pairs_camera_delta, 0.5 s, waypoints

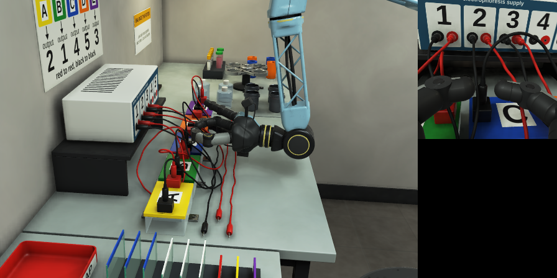R -38 -30 1165, -98 -12 17, 20 -39 90, 20, tips 0 -26 159, 30 123 159, 0 18 160, -30 124 158. Base. Camera 550, 2 -92 -39

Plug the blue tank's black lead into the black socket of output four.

position x=+91 y=-52 z=+26 rotation rx=+14.9 ry=+15.2 rz=-17.1 grip=-5 thumb thumb_x=+0 thumb_y=+5 thumb_z=-1 index index_x=+0 index_y=+3 index_z=-3 middle middle_x=+0 middle_y=+1 middle_z=+0 ring ring_x=+0 ring_y=+2 ring_z=-2 | base forward=+0 left=+0 turn_left=+0.0
